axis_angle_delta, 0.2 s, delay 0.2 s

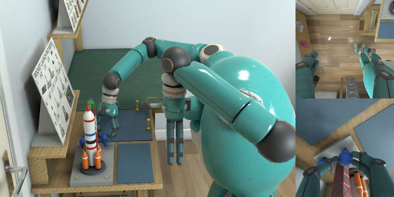R 500 -136 71, 14 25 -96, -90 44 -1, 28, tips 0 -22 145, 12 23 146, -12 23 146. L 259 391 369, 0 0 -100, 0 -100 0, 126, tips 0 75 145, 12 -74 147, -12 -74 147. Base. Camera 337 1277 941, -1 -90 -44, -100 1 0

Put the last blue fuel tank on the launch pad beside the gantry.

right position: 0.0 -0.1 -0.7; rotation: 0.65 -0.76 0.02 1.2; gripper: 1.3; thumb: 0.0 1.8 -0.7; index: 0.0 -1.5 -0.5; middle: 0.0 -1.4 -0.4
left position: 0.0 0.0 0.0
base: 0.0 0.0 0.0
